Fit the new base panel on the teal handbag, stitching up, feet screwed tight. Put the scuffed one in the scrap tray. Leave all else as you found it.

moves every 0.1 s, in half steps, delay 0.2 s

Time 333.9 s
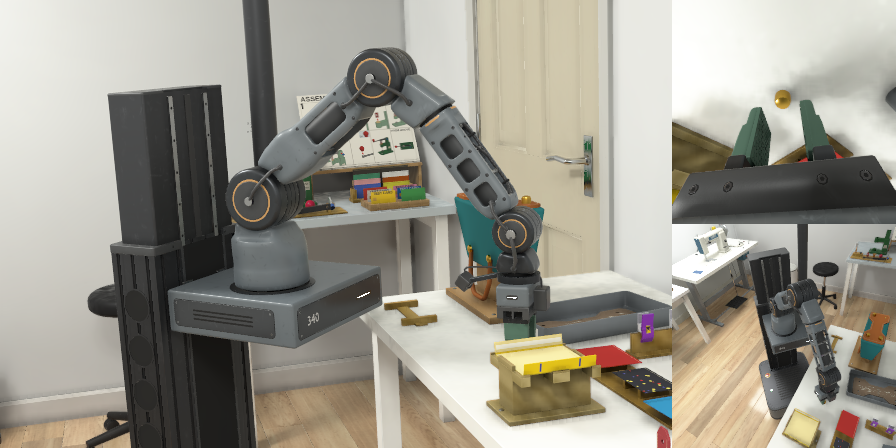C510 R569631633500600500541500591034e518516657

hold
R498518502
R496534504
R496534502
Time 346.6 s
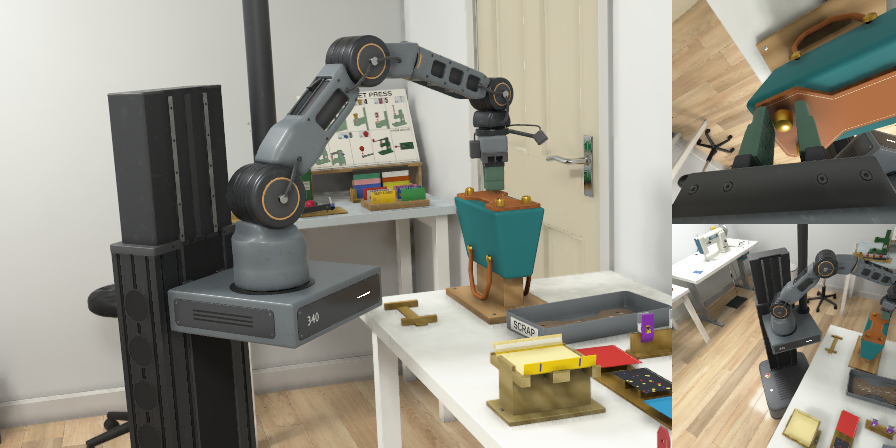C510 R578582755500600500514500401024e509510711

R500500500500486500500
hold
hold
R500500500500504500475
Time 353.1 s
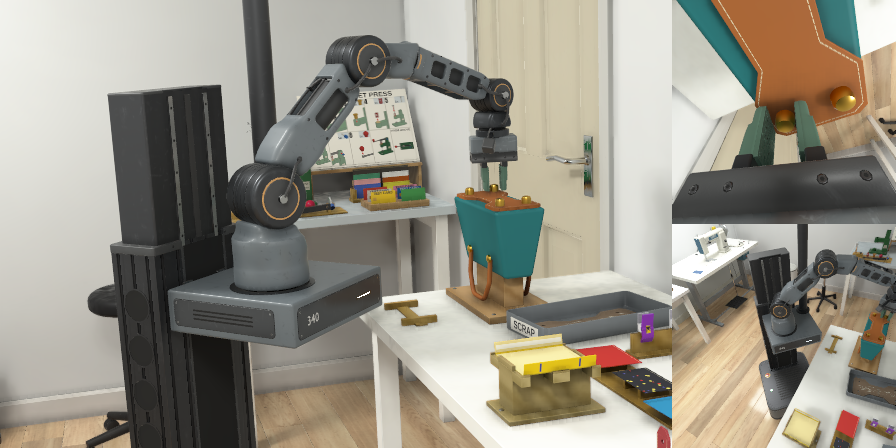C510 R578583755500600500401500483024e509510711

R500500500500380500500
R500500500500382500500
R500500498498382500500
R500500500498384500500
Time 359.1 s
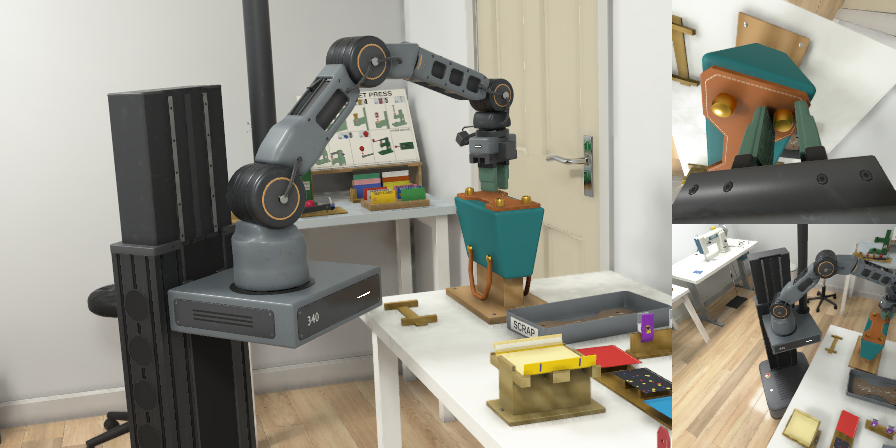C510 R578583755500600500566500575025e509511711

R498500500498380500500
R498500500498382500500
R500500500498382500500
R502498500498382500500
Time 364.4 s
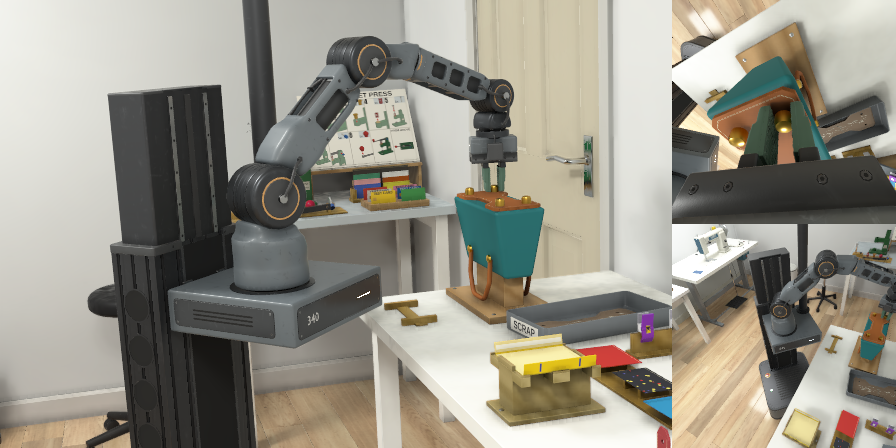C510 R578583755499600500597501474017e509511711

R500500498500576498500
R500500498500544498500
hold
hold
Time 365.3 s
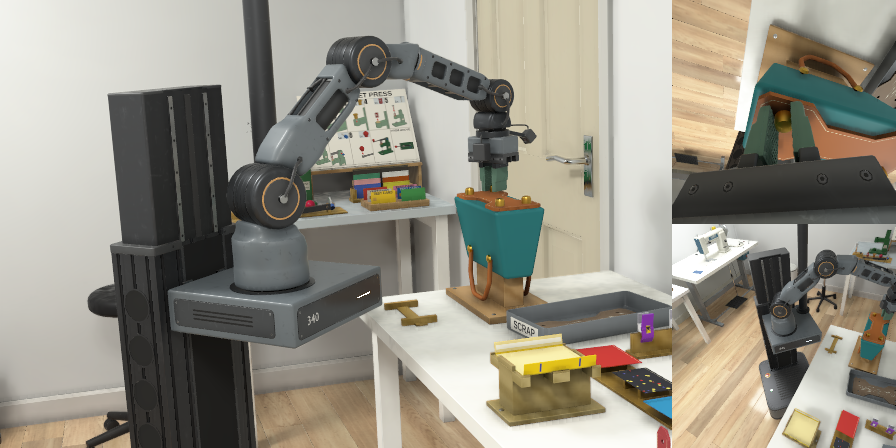C510 R578583755500600500567501426017e509511711

R500500500500466500500
R500500500498438500500
R500500500498410500500
R498500500498390500500
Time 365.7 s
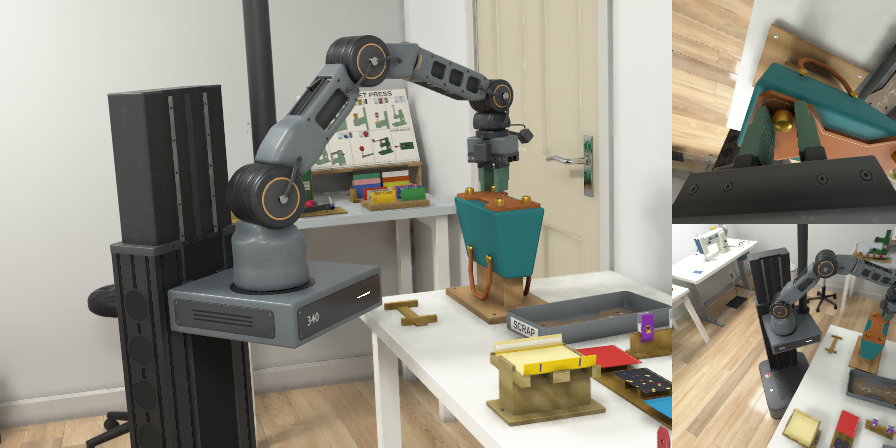C510 R578583755500600500580500441024e509510711

R500500500500382500500
R500500500500382500500
R500500500498382500500
R500498500498382500500
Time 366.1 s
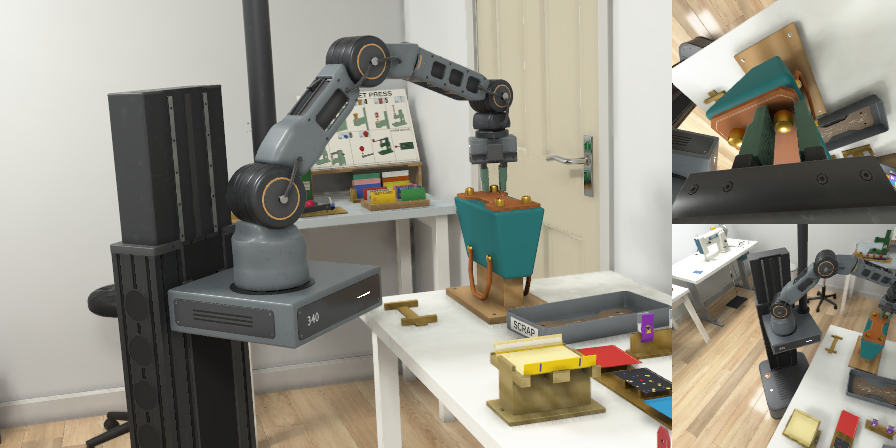C510 R578583755500600500600500507024e509510711

R500498500498380500500
R500500498498382500500
R500500500498382500500
R500500500500380502500
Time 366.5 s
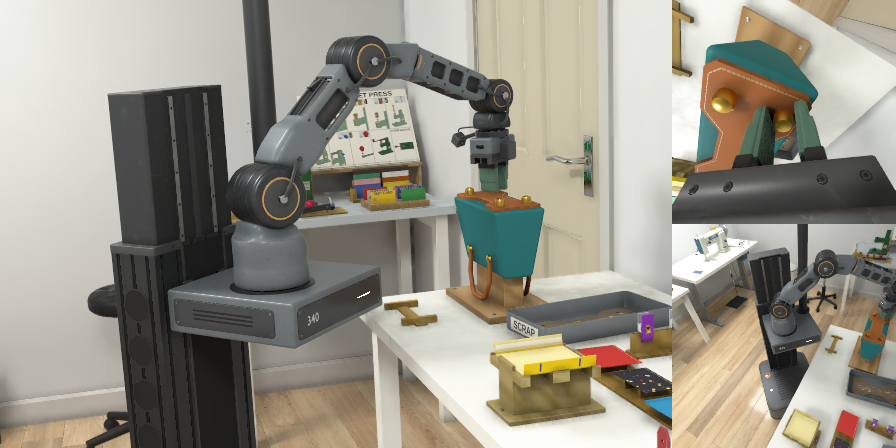C510 R578583755500600500548500588024e509510711

R500500500500380502500
R500500498498382500500
R500500500498382498500
R500500500500380500500
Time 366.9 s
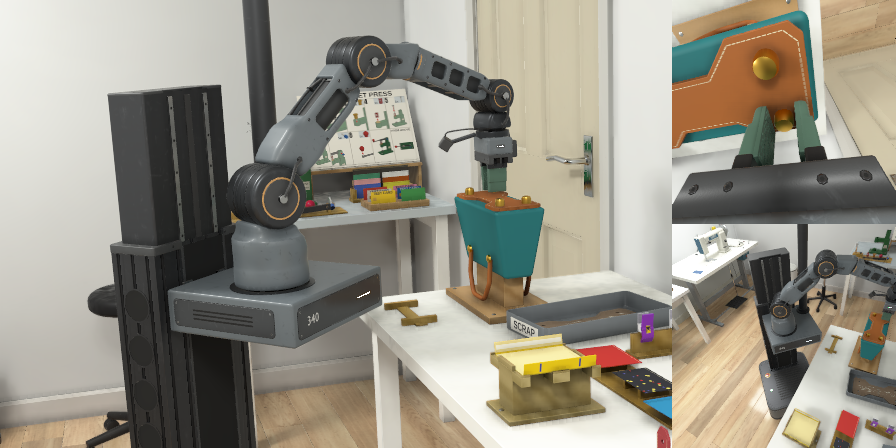C510 R578583755500600500461500592024e509511711

R500500500498382500500
R500500500498382500500
R498500500498380500500
R500500498498382500500
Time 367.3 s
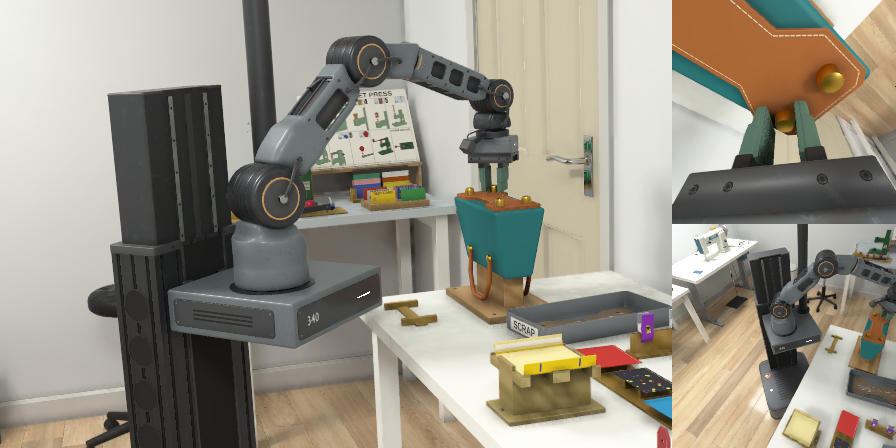C510 R578583755500600500408500538024e509510711

R500500500500382500500
R500500500500382500500
R500500500498380500500
R500498500498380500500
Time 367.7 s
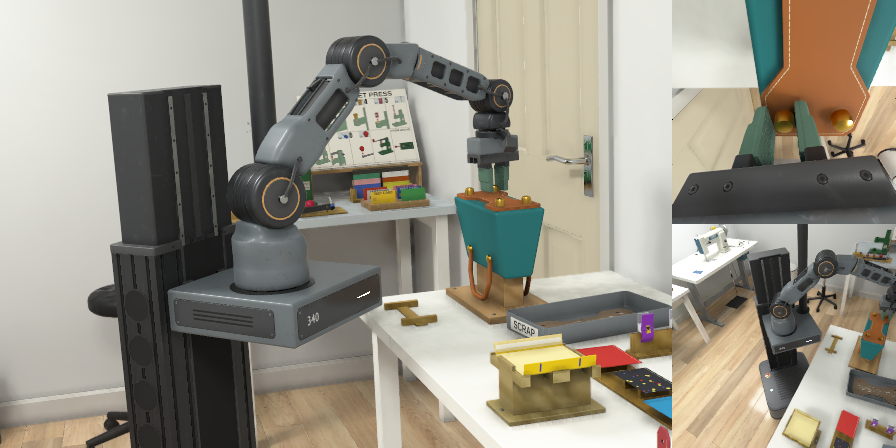C510 R578583755500600500413500452024e509510711

R500500500498382500500
R500500498500384500500
R500500500500400500500
R500498500500424500500
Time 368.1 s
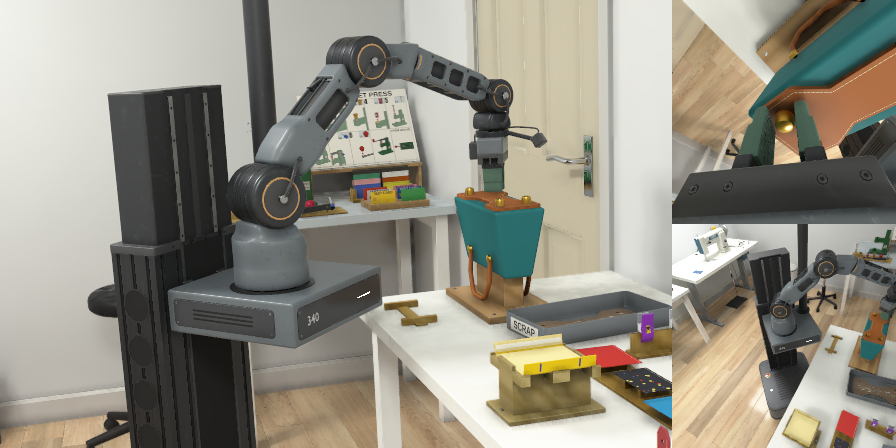C510 R578583755500600500483500401024e509511711

R500500500498458500500
R500500498500486500500
R500500500
R500500500500500500500
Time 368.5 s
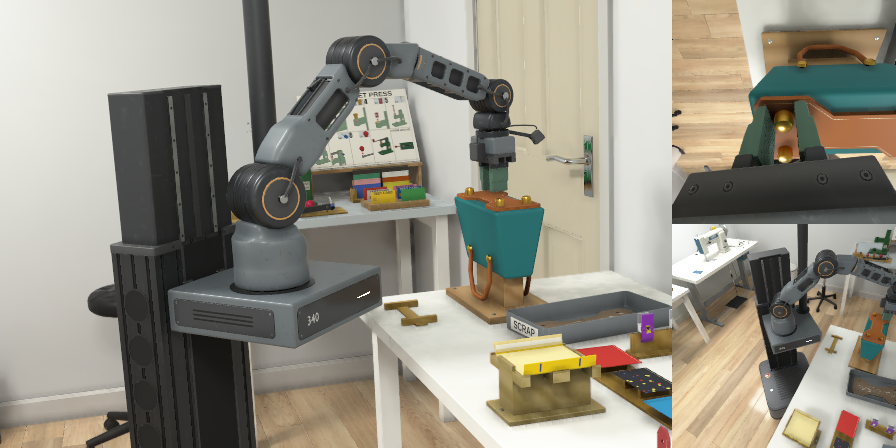C510 R578583755500600500539500408024e509511711

R500500500500500500476
R500500500500504500500
R500498500500506500500
R500500500500506500500
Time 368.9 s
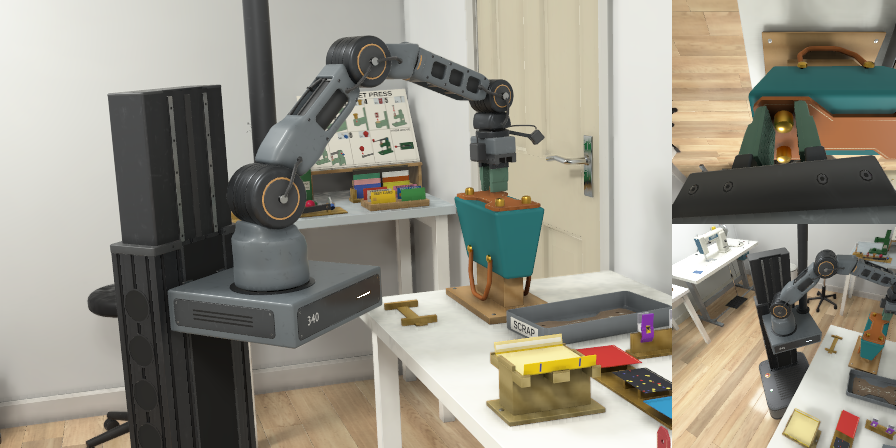C510 R578583755500600500540500408024e509510711

R500500498500512500500
R500500498500534500500
R500500498500562500500
R500500500500588500500
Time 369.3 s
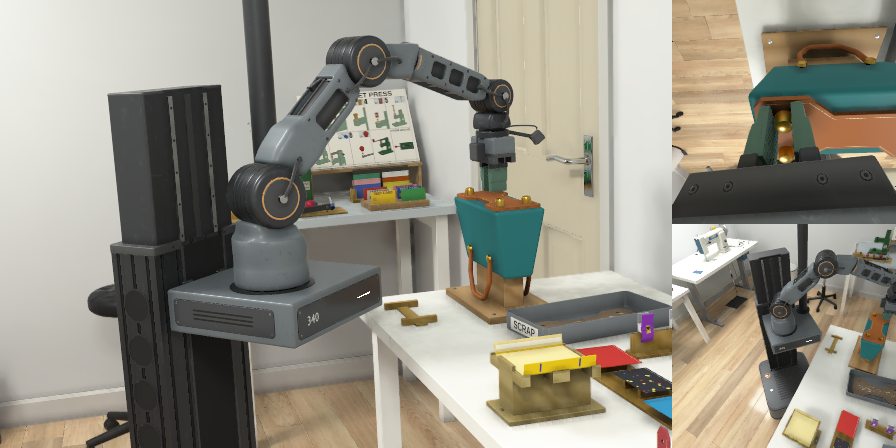C510 R578583755500600500534500406018e509511711

R500500500502606500500
R500500500502616500500
R500500500502618500500
R500500500502618500500
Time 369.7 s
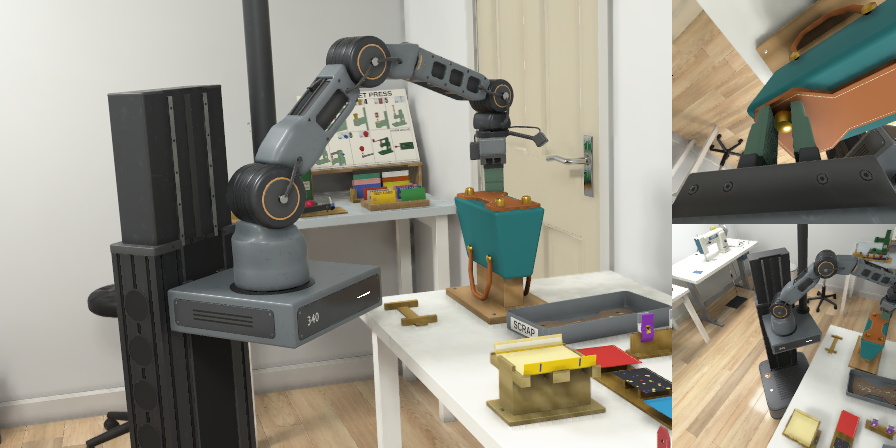C510 R578583755500600499463499407018e509511711

R500500500502618498500
R500500500502618498500
R500500500502618498500
R500500500502618498500
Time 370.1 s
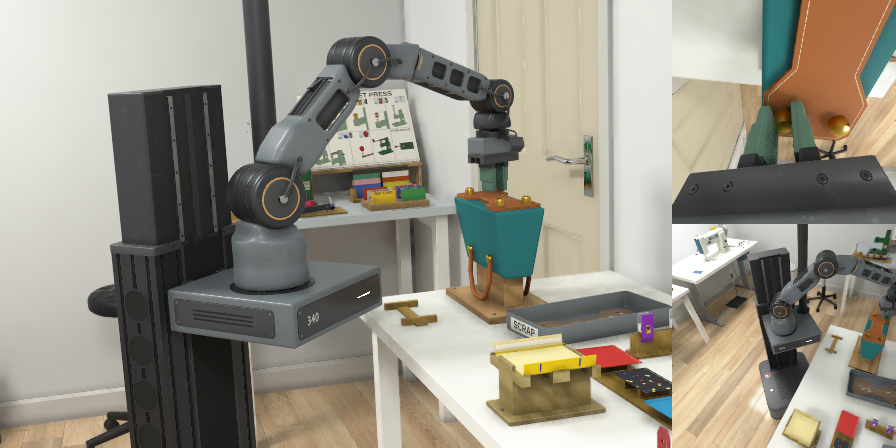C510 R578583755499600499405499470018e509511711

R502500500502618496500
R502500500502618496500
R502500500502618496500
R502500500500620498500
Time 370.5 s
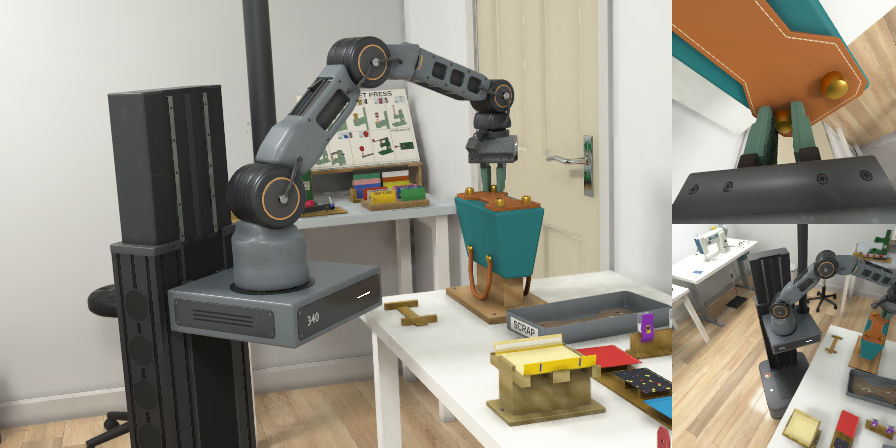C510 R578583755499600500411499546018e509511711

R502500500500618498500
R502500500500618498500
R502500500500618498500
R502500500500618498500
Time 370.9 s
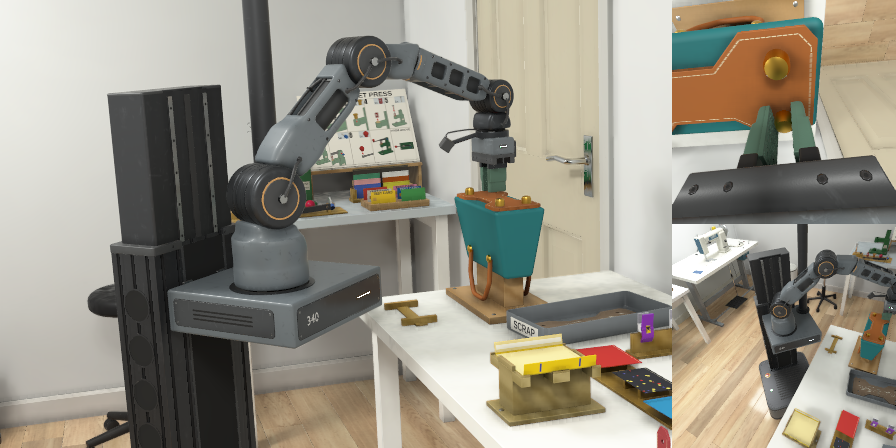C510 R578583755499600500479500598018e509511711

R502500500500618498500
R502500500500618498500
R502500500500618498500
R502500498500618498500
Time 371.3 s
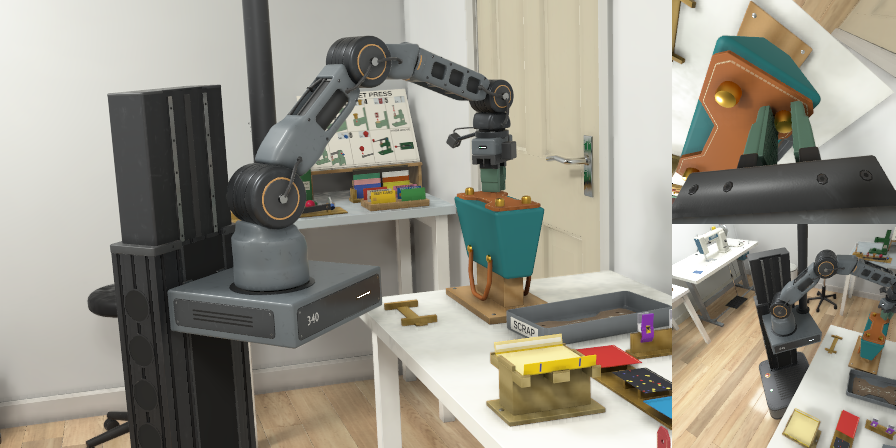C510 R578583755499600500571500570018e509511711

R502500498500618498500
R502500498500618498500
R502500498500614498500
R500500498500598498500
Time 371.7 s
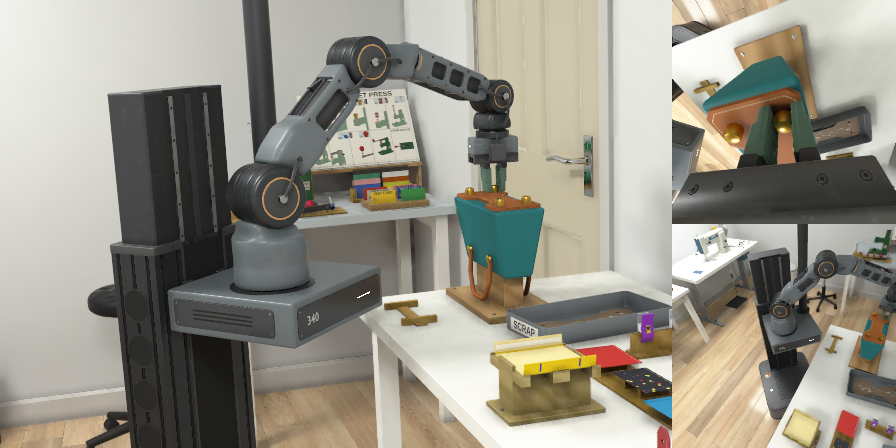C510 R578583755499600500600501500018e509511711

R500500498500578498500
R500500498500550498500
R500500498500524498500
hold
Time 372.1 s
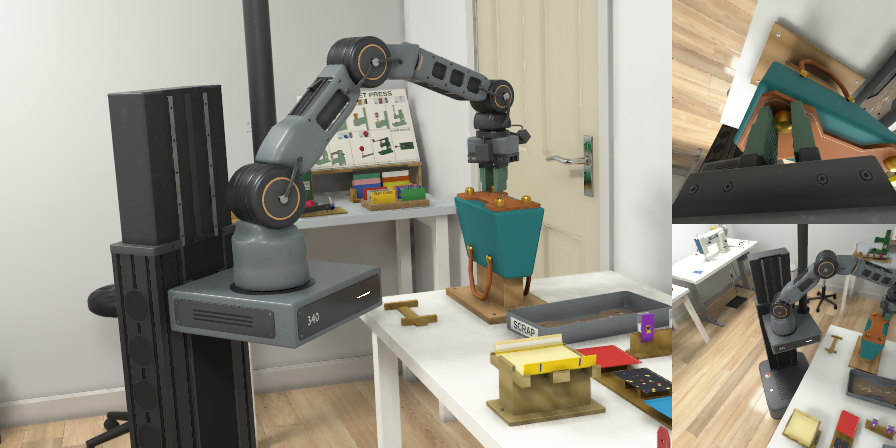C510 R578583755499600500571501430018e509511711

R500500498500502498500
hold
hold
R500500498500498498510
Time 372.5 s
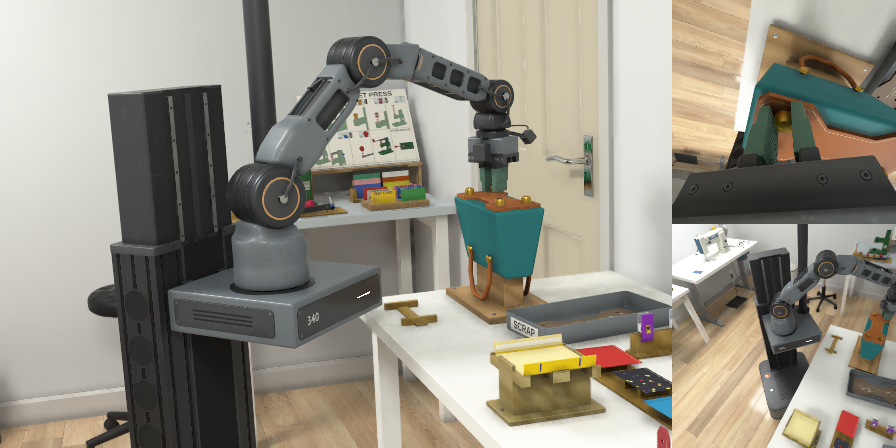C510 R578583755499600500567501426018e509511711

R500500498500494498507
R500500498500492498500
R500500500500488500500
R500500500500468500500
R500500500498446500500
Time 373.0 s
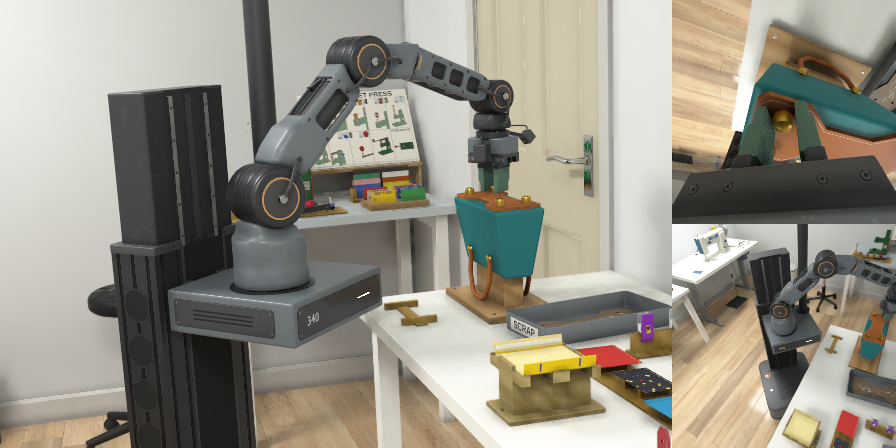C510 R578583755500600500570500428025e509510711

R500500500498422500500
R500500500500404500500
R500500500500398500500
R500498498500396500500
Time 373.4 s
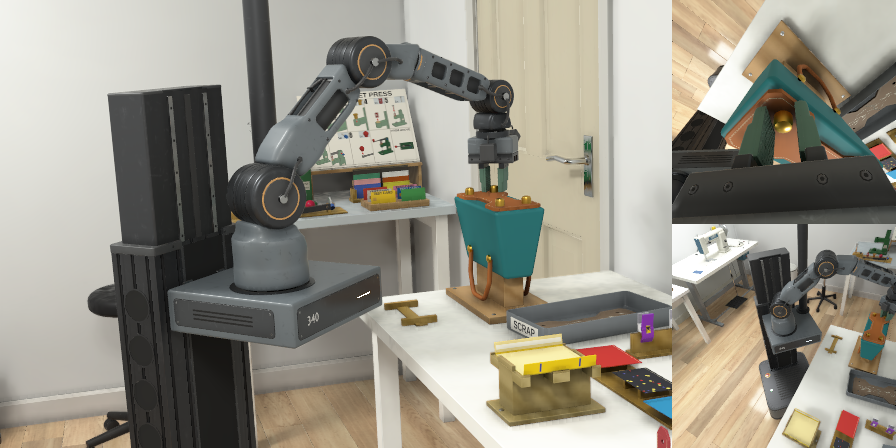C510 R578584755500600500597500477025e509511711

R500500500498396500500
R500500500498396500500
R498500500500396500500
R500500500500398500500
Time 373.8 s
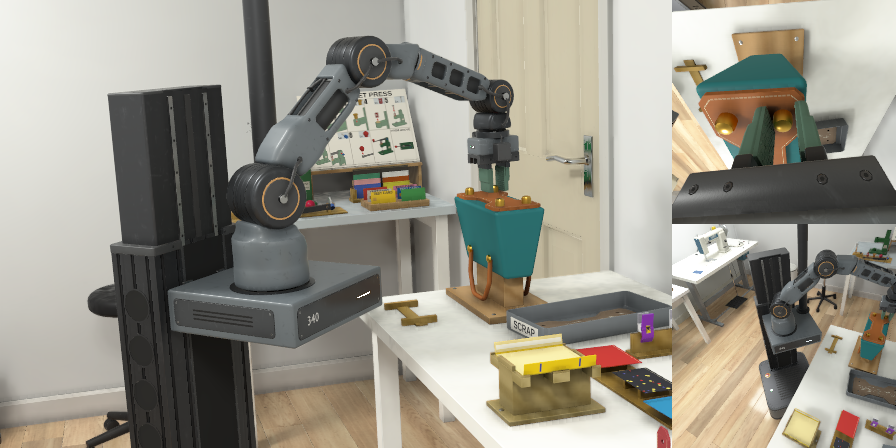C510 R578583755500600500590500544025e509511711

R500500498498414500500
R500500500498434500500
R500500500500462500500
hold
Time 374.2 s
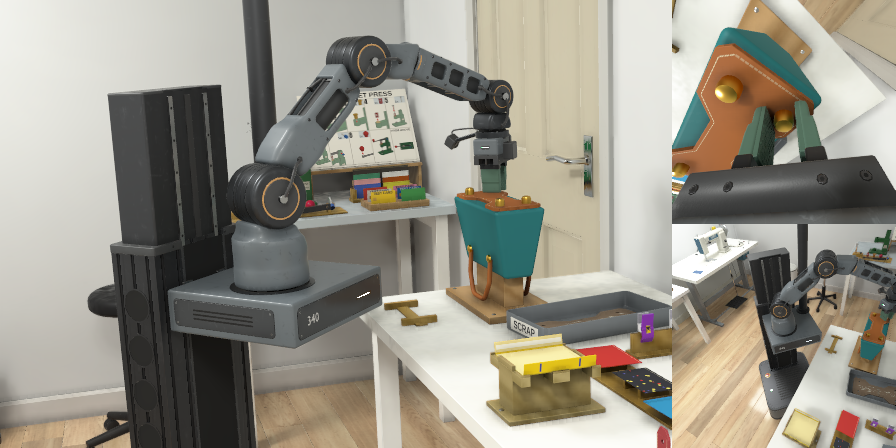C510 R578584755500600500537500593025e509511711

hold
hold
R500498500500502500475
R500498500500506500500
R500498500500508500500
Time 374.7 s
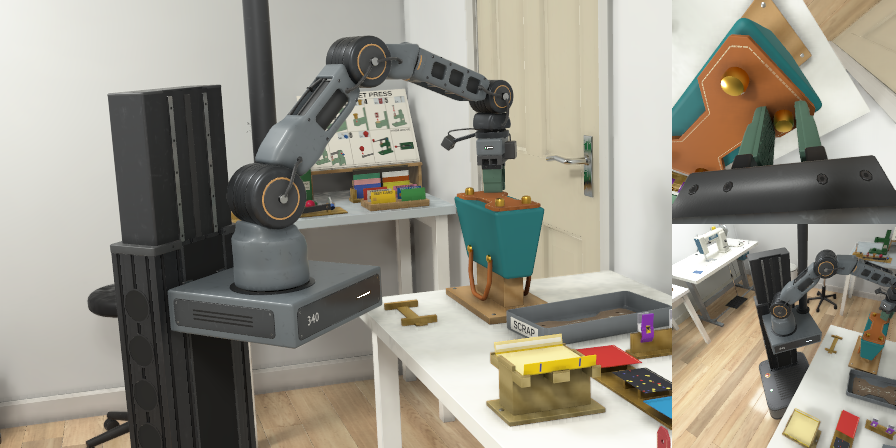C510 R578583755500600500532500595025e509511711

R498500500500512500500
R500500500500530500500
R500500500500552500500
R500500500502576500500
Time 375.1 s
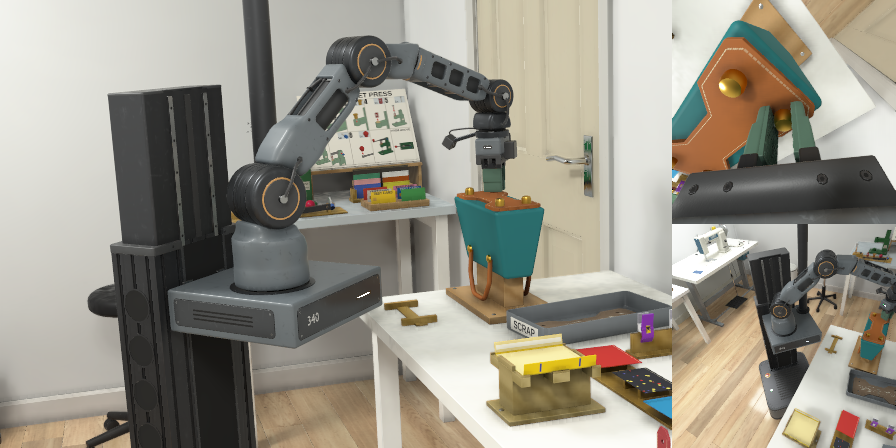C510 R578583755500600500539500592017e509511711

R500500500502590500500
R500500500502574500500
R500500500502550500500
R500500500502538500500
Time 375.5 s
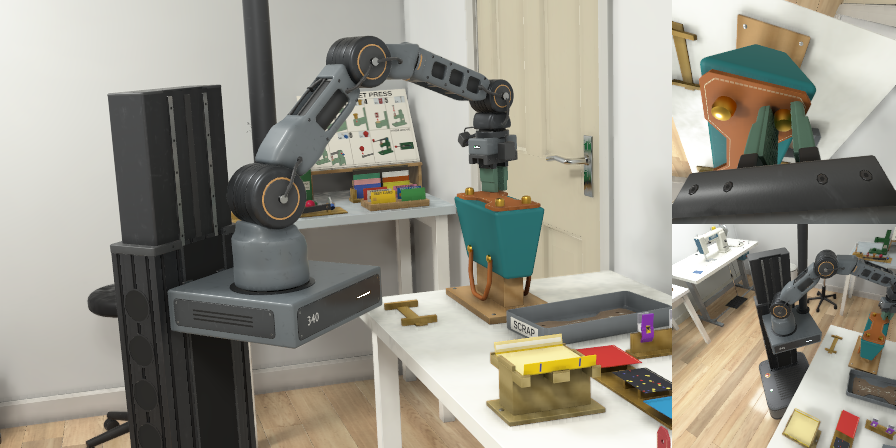C510 R578583755500600499584501553017e509511711

R500500502502536498500
R500500500500498500500
hold
hold
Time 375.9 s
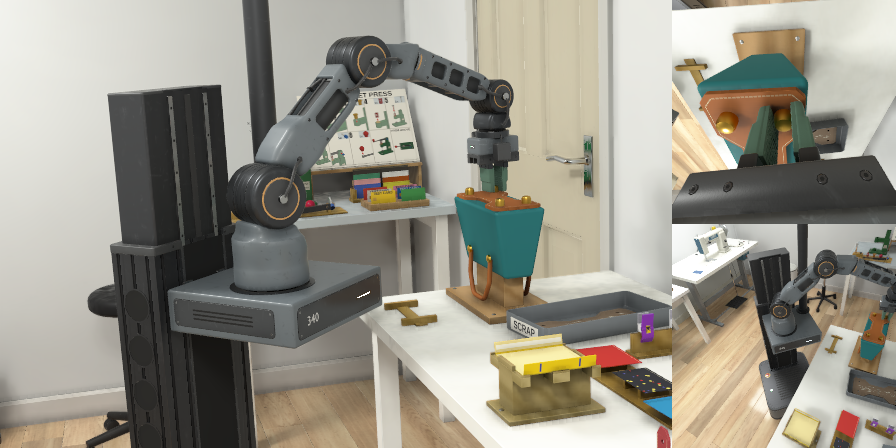C510 R578583755500600500594500535017e509511711

hold
hold
R500500500500498500535
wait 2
R500500500500500500500
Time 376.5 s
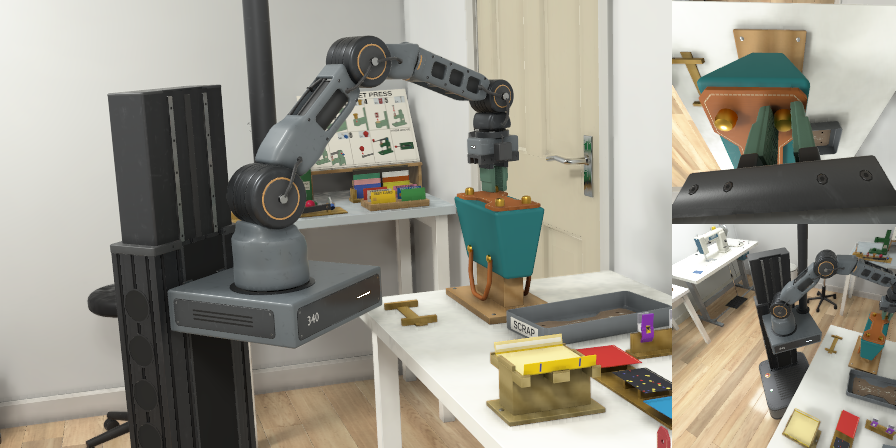C510 R578583755500600500591500542017e509511711

hold
hold
hold
hold
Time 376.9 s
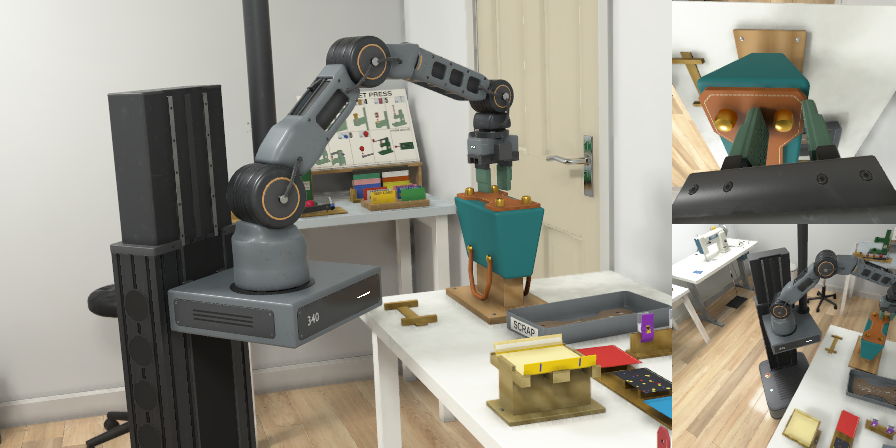C510 R578583755500600500591500542042e509511711

hold
R500480500
R498454498
R483428490
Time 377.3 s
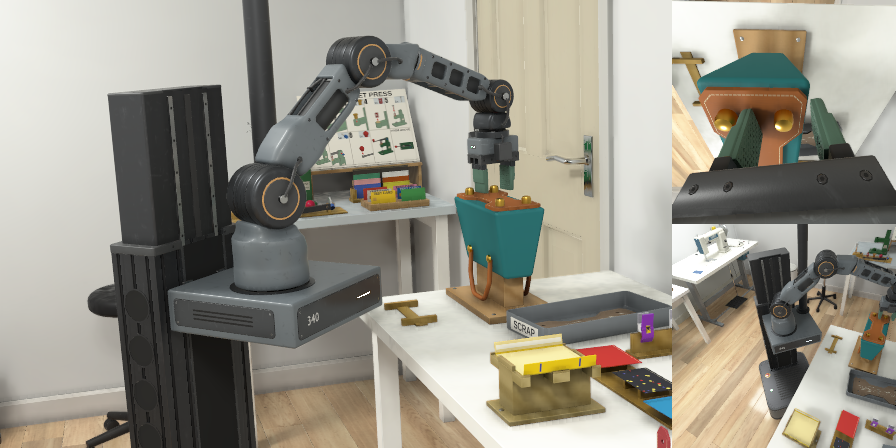C510 R578582755500600500591500542052e509510711

R465412477
R452418469
R450436467
R461460474
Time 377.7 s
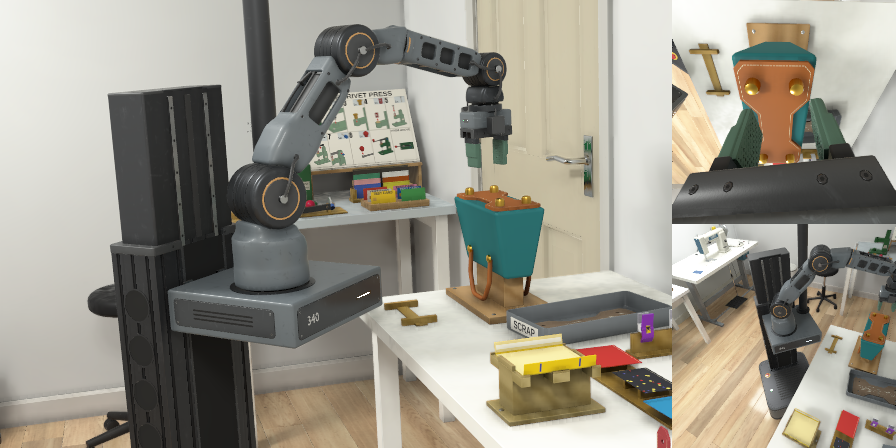C510 R572565751500600500591500542052e501503705

R474482483
R487496491
hold
hold
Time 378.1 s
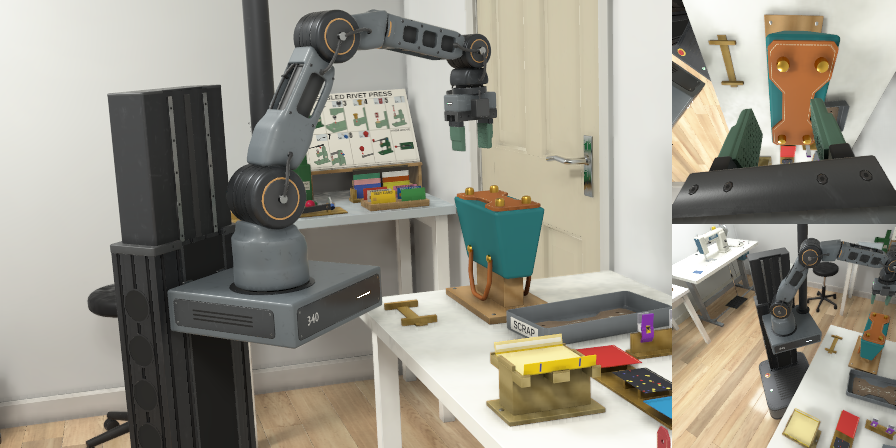C510 R566560747500600500591500542052e495498702

hold
hold
hold
hold
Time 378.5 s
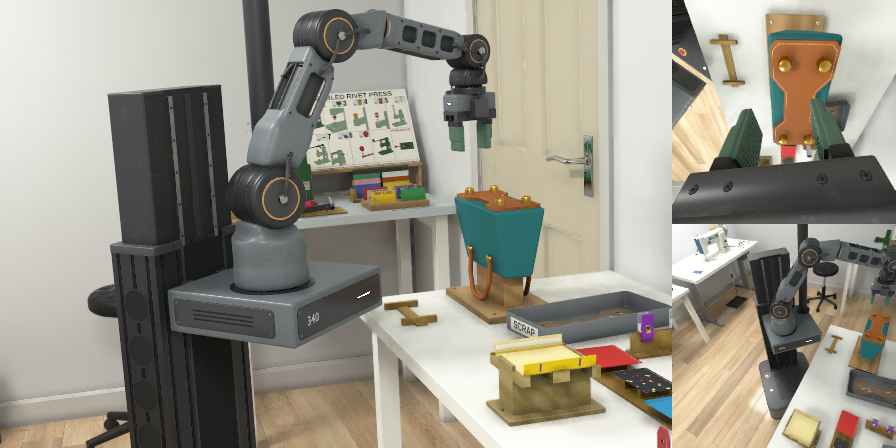C510 R566560747500600500591500542052e494498701

hold
hold
hold
hold
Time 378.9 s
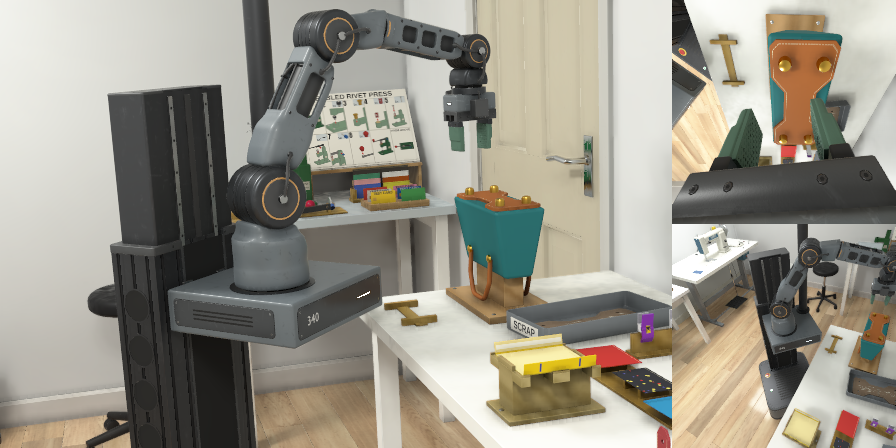C510 R566560747500600500591500542052e495498701

done
